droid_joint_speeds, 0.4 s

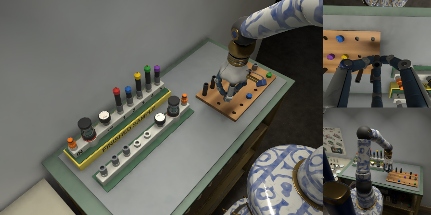R joints -20 16 -30 121 11 44 -83, 430 -41 106, 1 -1 -100, 39 92 0, 16, tips 0 -16 146, 13 8 146, -14 8 146. Torso joints 526. Base. Camera 123 524 770, 48 -42 -77, -66 -75 -1

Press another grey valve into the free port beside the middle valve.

[-0.50, 0.06, 0.12, -0.18, -0.02, 0.12, 0.62, 1.00, 0.000, 0.001, -0.001, 0.000, 0.000, 0.000, -0.001, -0.001, 0.001, 0.000, 0.000, 0.000, 0.000]
